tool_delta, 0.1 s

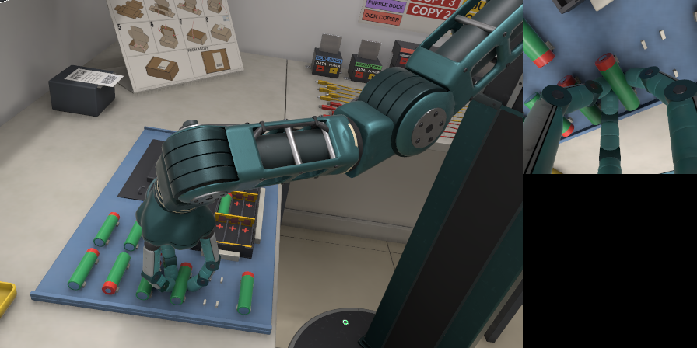R -60 450 408, 0 100 0, 44 0 -90, 12, tips 0 -8 153, 23 13 155, -7 4 152. Base. Camera 1296, 8 54 84, 99 -14 0

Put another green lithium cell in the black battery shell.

R500499486500500500488t500504498i492495497m505496497 B500500500
